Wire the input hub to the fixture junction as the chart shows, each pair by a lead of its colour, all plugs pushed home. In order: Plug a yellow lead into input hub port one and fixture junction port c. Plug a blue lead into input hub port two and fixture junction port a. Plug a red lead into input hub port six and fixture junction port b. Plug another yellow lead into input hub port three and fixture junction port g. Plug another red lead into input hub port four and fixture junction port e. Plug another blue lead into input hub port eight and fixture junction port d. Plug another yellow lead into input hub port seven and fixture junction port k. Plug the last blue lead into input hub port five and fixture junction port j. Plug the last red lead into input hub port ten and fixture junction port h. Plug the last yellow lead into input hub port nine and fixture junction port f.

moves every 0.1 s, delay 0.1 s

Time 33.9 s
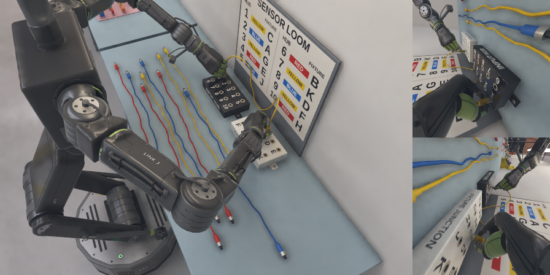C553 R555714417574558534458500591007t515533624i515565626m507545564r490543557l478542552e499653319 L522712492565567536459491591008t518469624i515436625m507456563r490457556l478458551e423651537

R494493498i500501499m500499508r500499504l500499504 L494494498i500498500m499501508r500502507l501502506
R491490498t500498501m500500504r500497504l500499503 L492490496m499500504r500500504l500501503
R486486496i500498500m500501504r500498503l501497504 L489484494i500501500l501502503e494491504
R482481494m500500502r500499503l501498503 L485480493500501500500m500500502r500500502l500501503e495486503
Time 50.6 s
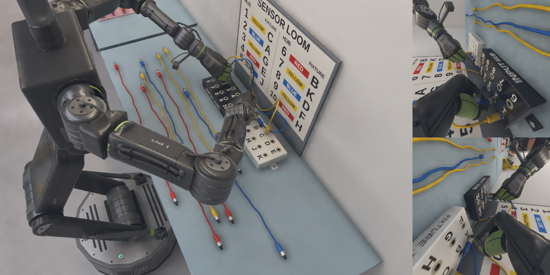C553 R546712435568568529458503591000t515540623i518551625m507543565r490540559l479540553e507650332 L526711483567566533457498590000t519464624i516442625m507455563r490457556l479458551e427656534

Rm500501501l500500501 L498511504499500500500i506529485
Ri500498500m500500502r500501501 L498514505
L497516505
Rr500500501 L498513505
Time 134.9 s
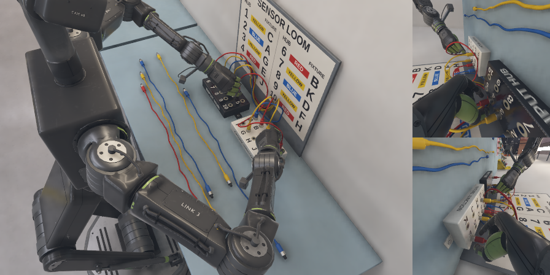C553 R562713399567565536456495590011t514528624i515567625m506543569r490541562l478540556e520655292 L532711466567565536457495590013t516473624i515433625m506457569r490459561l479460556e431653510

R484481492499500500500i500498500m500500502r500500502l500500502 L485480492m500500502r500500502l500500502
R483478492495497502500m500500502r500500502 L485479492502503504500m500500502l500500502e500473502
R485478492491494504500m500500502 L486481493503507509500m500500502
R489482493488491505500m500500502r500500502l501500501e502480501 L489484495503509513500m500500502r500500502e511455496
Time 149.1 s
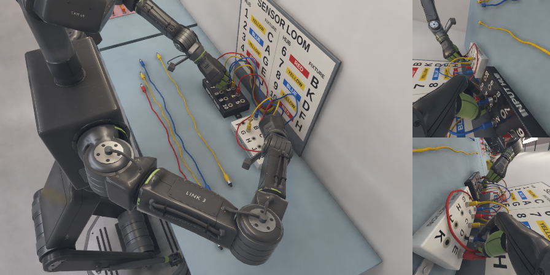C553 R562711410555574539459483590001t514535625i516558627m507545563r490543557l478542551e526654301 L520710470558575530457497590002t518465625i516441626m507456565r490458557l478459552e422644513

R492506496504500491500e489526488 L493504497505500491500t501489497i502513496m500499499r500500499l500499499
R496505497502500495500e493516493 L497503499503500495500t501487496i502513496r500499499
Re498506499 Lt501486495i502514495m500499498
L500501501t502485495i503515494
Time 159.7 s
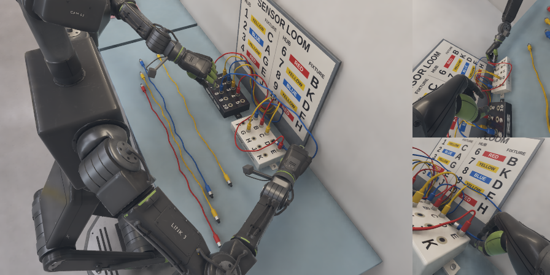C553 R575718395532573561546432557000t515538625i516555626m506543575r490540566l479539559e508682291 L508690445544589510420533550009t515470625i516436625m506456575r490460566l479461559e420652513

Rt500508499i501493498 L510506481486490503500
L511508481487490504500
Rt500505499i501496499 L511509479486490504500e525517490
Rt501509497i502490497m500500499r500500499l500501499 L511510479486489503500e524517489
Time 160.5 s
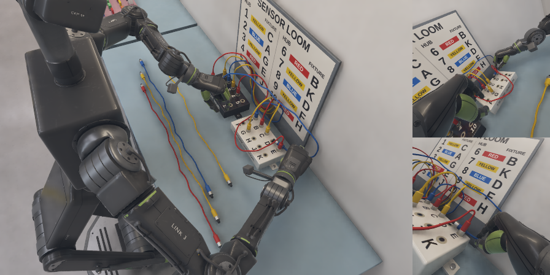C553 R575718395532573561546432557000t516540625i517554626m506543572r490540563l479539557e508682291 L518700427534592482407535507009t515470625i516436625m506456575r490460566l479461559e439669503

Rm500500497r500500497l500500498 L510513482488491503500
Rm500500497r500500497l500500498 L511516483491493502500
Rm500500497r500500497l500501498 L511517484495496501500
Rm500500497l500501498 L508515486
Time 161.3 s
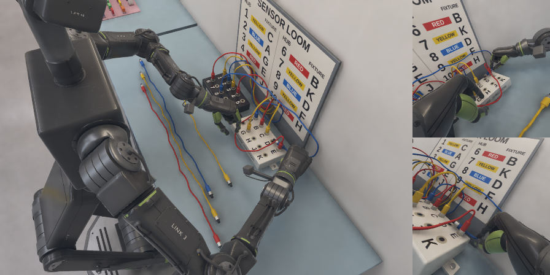C553 R576718395532573561546432557000t516539625i517554626m506544564r490541557l478541552e508682291 L527712415533591473406532493009t515470625i516436625m506456575r490460566l479461559e447682492

hold
Rr499501499
Rm500501499r499501499
Rr499502499
hold
R498498501 L498499501
R498498502 L498499502
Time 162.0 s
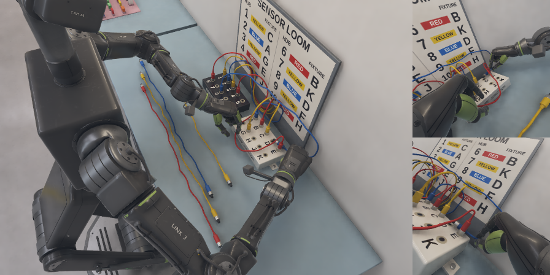C553 R576718395532573561546432557000t516539625i517554626m506545562r490543556l478542551e508682291 L527712414533591473406532493009t515470625i516436625m506456575r490460566l479461559e447683492

hold
hold
hold
R500498498 L500502498
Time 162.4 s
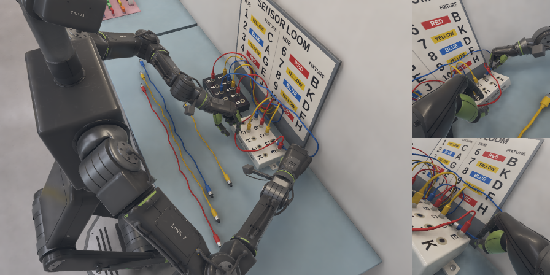C553 R575718395532573561546432557000t516539625i517554626m506545562r490543556l478542551e508682291 L527712415533591473406532493009t515470625i516436625m506456575r490460566l479461559e447683492

R502497495 L501505497t500499499
R505496492 L502507497t500494498i500503499m500500499
R506496489 L503508497t500497500i500503500
R507495486 L502509497t500497500i500502500e503502497
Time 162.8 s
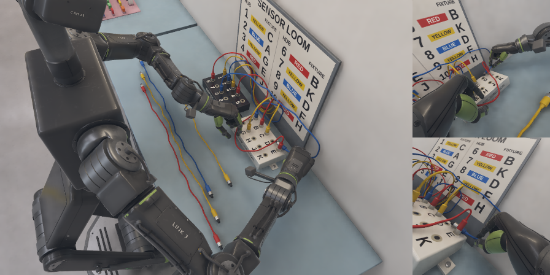C553 R578717392532573561546432557000t516540625i517554626m506545562r490543556l478542551e510676289 L528715413533591473406532493004t515466623i516438625m506456574r490460566l479461559e448685490

R507495483 L501508498t501494499i501505499m500500497r500499498l500500498
R506494480500501501500 L501504499t500501500i500501500m500500501r500500501l501500500
R505493477 L500502499t500498499i500502499m499500500r500499500
R502492476 L499501500t499500501i499500501m500500502r500500501l500500501
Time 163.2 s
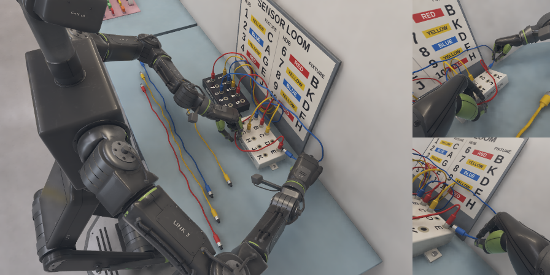C553 R581715383532573561547432557000t516540625i517554626m506545562r490543556l478542551e511668285 L529718412533591473406532493001t516465623i516441624m506456574r490460566l479461559e449685489

R501491477 Li500501501
R498491481 Li500501501
R497492484 Lt500497500i500504500
R497494488 Lt500496500i500505500
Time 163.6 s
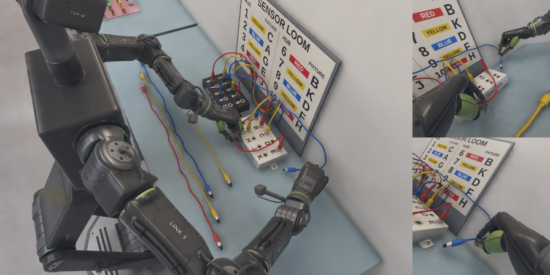C553 R581712374532573561547432556000t516540625i517554626m506545562r490543556l478542551e509662280 L529718412533591473406532493000t515463624i516442625m507456574r490460566l478461559e448685489

R497496492
Lt500496500i501505500
R498498500 Lt500495500i501506499
Lt500494500i501506499
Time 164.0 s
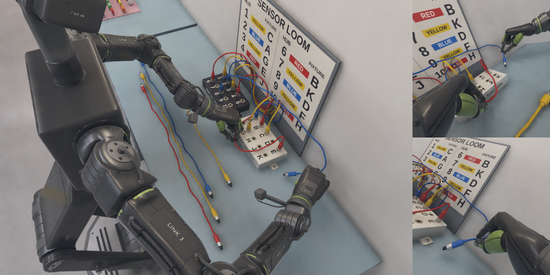C553 R581711372532573561547432557000t516540625i517554626m506545562r490543556l478542551e508660279 L529718412533591473406532493000t515461625i516446626m507456574r490460566l478461559e448685489

Lt500493499i501507498
Lt500492499
Lt500493498
Lt501488496i502513496m500500498r500500498l501500499
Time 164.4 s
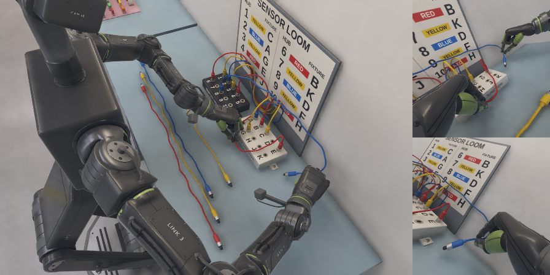C553 R581711372532573561547432557000t516540625i517554626m506545562r490543556l478542551e508660279 L529718412533591473406532493000t515460626i516446626m507456574r490460566l478461559e448685489

Lt502483493i503518493m500500497r500500497l501500497
L499498500t502482493i503518493
L498493500m500500497r500500497
L498486500m500500497r500500497l500500498
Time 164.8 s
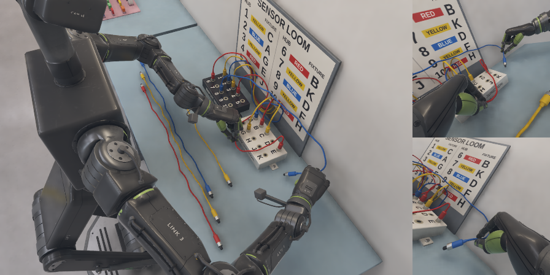C553 R581711371532573561547432557000t516540625i517554626m506545562r490543556l478542551e508660279 L529717412533591473406532493000t515459625i516447626m507456571r490460563l479461556e449685489

L498479501m500500497l500500498
L497474501m500500497r500500497l500499498
L497468501500500501500m500500497l501499498
L498463502m500500497r500499497l500499498e512477505
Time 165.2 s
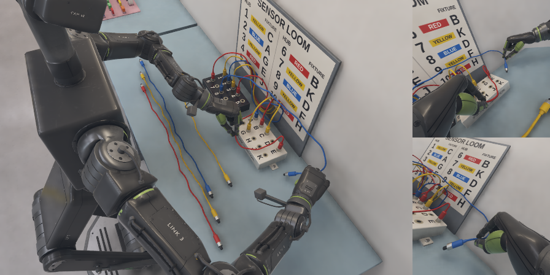C553 R581711372532573561547432557000t516540625i517554626m506545562r490543556l478542551e508660279 L528706413532591473405532493000t515459625i516447626m507456567r491460559l479460554e451680491

L500458503500500501500m500500497l500499498e514472505
L502455505500498501500m500500497
L505453506500493500500r499499498l500499498
L509454509501488498500m500499498
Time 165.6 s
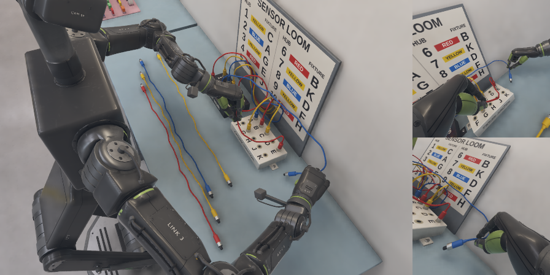C553 R581711372532573561547432557000t516540625i517554626m506545562r490543556l478542551e508660279 L530687414533591475406531488000t515459625i516447626m507456564r490459557l479459552e457669492

L513456510502486496500r499499499e521477491
L516458512502484495500r500498499e521476489
L519462515502484493500e518479488
L521469516503486490500
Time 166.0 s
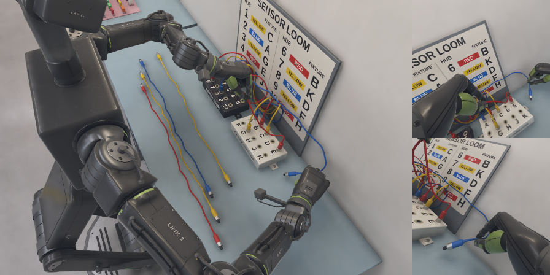C553 R581711371532573561547432557000t516540625i517554626m506545562r490543556l478542551e508660279 L537669420545588486413538468000t515459625i516447626m507455563r490457556l478458551e466660487

L522481517505491487500
L522493517508496484500
L521502517508499482500
L520508516508500482500e490513507
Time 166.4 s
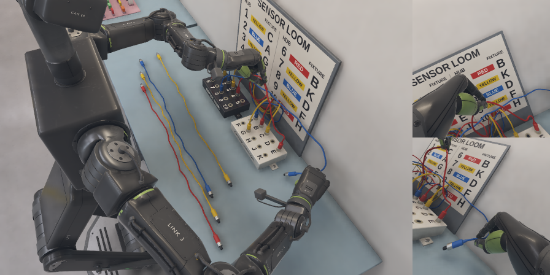C553 R581711371532573561547432557000t516540625i517554626m506545562r490543556l478542551e508660279 L549664427564577498428560466000t515459625i516447626m507455563r490457556l478458551e465661487

L517515514508500483500e491516504
L515520512508500483500e491521501
L511523511506500486500
L507523508505500489500
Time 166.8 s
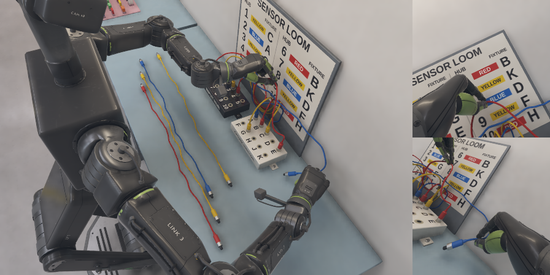C553 R581711371532573561547432557000t516540625i517554626m506545562r490543556l478542551e508660279 L557672433580559506444578474000t515459625i516447626m507455563r490457556l478458551e461668488

L504519506503500493500
L501513504502501496500
L500506502
hold
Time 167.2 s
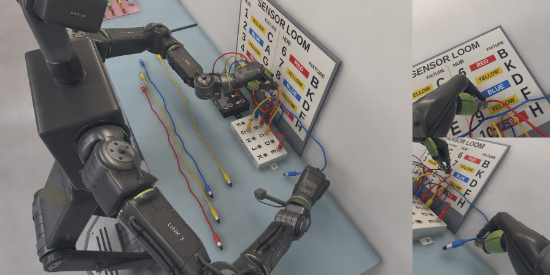C553 R581711372532573561547432557000t516540625i517554626m506545562r490543556l478542551e508660279 L558678435584553508449583477000t515459625i516447626m507455563r490457556l478458551e459674488

L499499500
hold
R498498501
R496494499499498500500 L498495501
R494489497497497499500 L498491501
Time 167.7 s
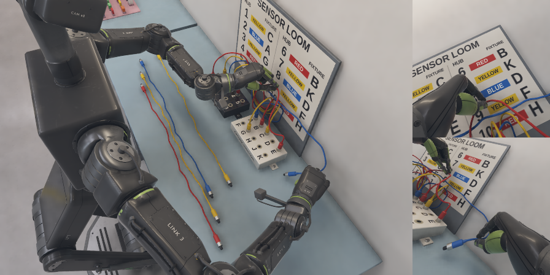C553 R581711372532573561547432557000t516540625i517554626m506545562r490543556l478542551e508659279 L558678435584553507449583477000t515459625i516447626m507455563r490457556l478458551e459673488

R493487497494493498500 L499487501e504491501
R493488497491488498500 L499484502
R495489497489486497500 L499482503
R495491498489485497500 L499481503
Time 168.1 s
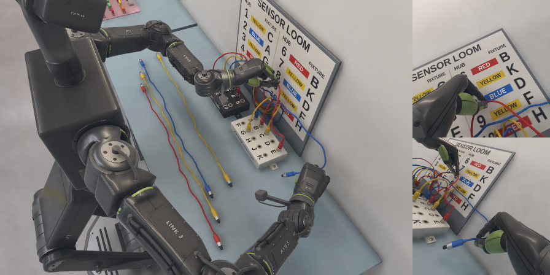C553 R578706370526578557536438569000t516540625i517554626m506545562r490543556l478542551e510650279 L558673435584553507449583477000t515459625i517447626m507455563r490457556l478458551e460670489

R495493498489485497500 L499484503
R495493497489486497500 L498487502
R494493498489486497500 L498492501
R493493498488486497500
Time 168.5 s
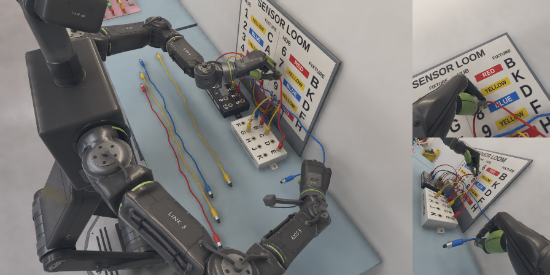C553 R576704368519586548516449585000t516540625i517554626m506545562r490543556l478542551e513643281 L558667436584553507449583477000t515459625i517447626m507455563r490457556l478458551e460667490

R493494497488486497500
R493495497489486497500
R493495497489485497500
R493496497489485497500e507496509
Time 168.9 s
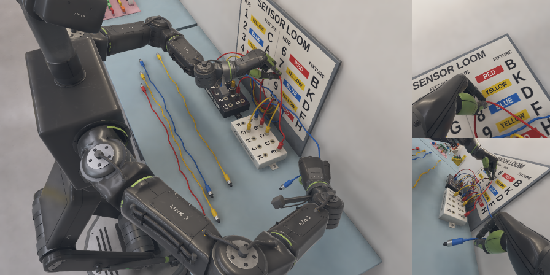C553 R573702366514592536494464593000t516540625i517554626m506545562r490543556l478542551e516637285 L558667436584553507449583477000t515459625i517447626m507455563r490457556l478458551e460668490

R492496497489486497500
R491497496489486498500
R491497497489486497500
R491498497489486497500
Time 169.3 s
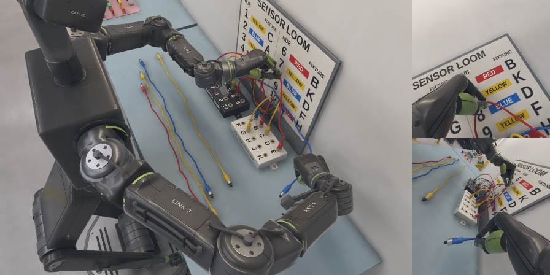C553 R570702364511597523472481594000t516540625i517554626m506545562r490543556l478542551e518635288 L558667436584553507449583477000t515459625i517447626m507455563r490457556l478458551e460667490

R491498496489485497500e507499510
R492498496490485498500e507499511
R492500496491485499500
R492500497492483499500
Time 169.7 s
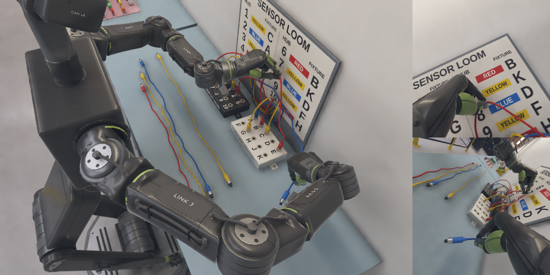C553 R567702361512599511451496587000t516540625i517554626m506545562r490543556l478542551e521633293 L558667436584553507449583477000t515459625i517447626m507455563r490457556l478458551e460668490

R493500497493483500500
R494500498494483502500
R494501498494483502500
R494502498494483502500
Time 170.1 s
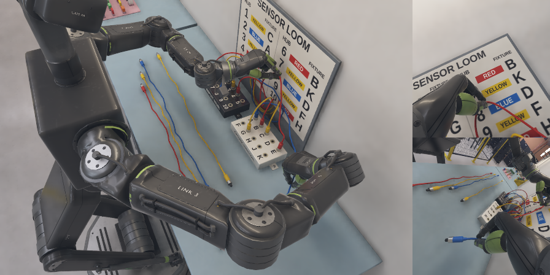C553 R565702360509600504430504571000t516540625i517554626m506545562r490543556l478542551e525632299 L558667436584553507449583477000t515459625i517447626m507455563r490457556l478458551e460667490

R494502498494483502500
R494502498494482502500
R494502497494482502500
R494502498495483502500
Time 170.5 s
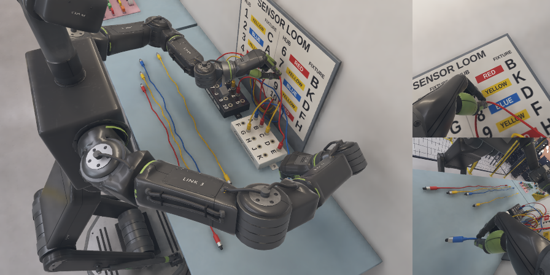C553 R563704358506600497413507550000t517540625i517554626m506545562r490543556l478542551e528632307 L558667436584553507449583477000t515459625i517447626m507455563r490457556l478458551e460667490

R495502498495483501500
R495502498494483501500
R495503499494483502500
R495503499495483502500
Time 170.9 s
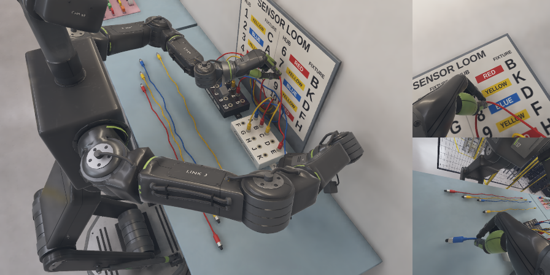C553 R561706357505599491403507525000t517540625i517554626m506545562r490543556l478542551e530633314 L558667436584553507449583477000t515459625i517447626m507455563r490457556l478458551e460667490

R495503499495483502500
R496503499494482502500
R496503500494483502500e504500521
R496504501494483502500e503499521
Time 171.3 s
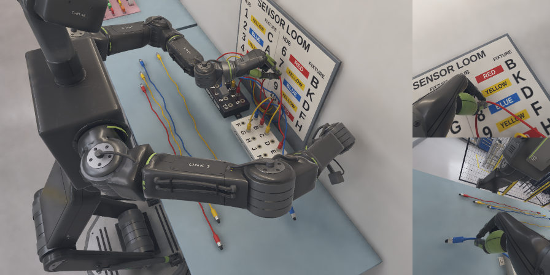C553 R560708356505599484400505498000t517540625i517554626m506545562r490543556l478542551e532633321 L558667436584553507449583477000t515459625i517447626m507455563r490457556l478458551e460667490

R497505501494482501500
R497508501494483501500
R495514502495487501500
R493520504496492500500
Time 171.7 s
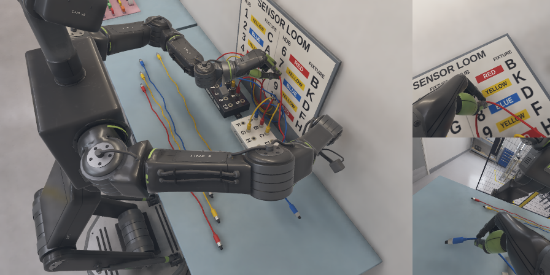C553 R559711356508597477404501473000t517540625i517554626m506545562r490543556l478542551e533634329 L558667436584553507449583477000t515459625i517447626m507455563r490457556l478458551e460667490

R493522507497496500500
R493520509497499499500
R495516510 L499498501
R497512509
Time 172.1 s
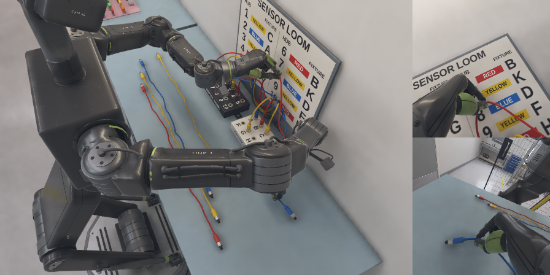C553 R557721359509596473405500467000t517540625i517554626m506545562r490543556l478542551e534640334 L558667436584553507449583477000t515459625i517447626m507455563r490457556l478458551e460667490

R498509508499500500500
R498506506
hold
R499499501
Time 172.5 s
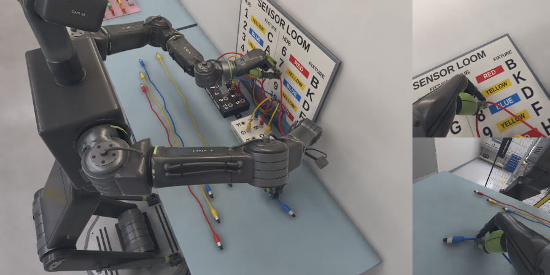C553 R556725362509596472405499467000t517540625i517554626m506545562r490543556l478542551e534642338 L559667436584553507449583477000t515459625i517447626m507455563r490457556l478458551e460667490

hold
hold
hold
hold
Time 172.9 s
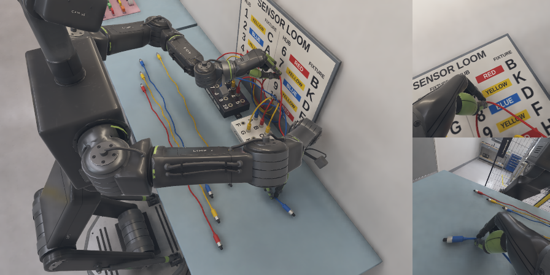C553 R556725362509596472405500467000t517540625i517554626m506545562r490543556l478542551e534642338 L558667436584553507449583477000t515459625i517447626m507455563r490457556l478458551e460667490

hold
hold
hold
hold
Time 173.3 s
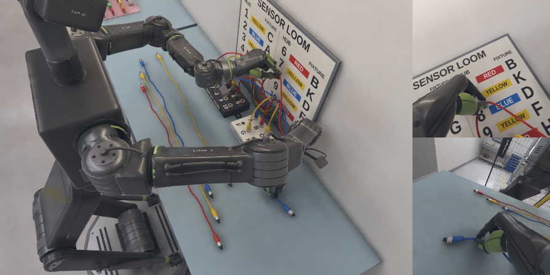C553 R556725362509596472405500467000t517540625i517554626m506545562r490543556l478542551e534642338 L558667436584553507449583477000t515459625i517447626m507455563r490457556l478458551e460667490

hold
hold
hold
hold
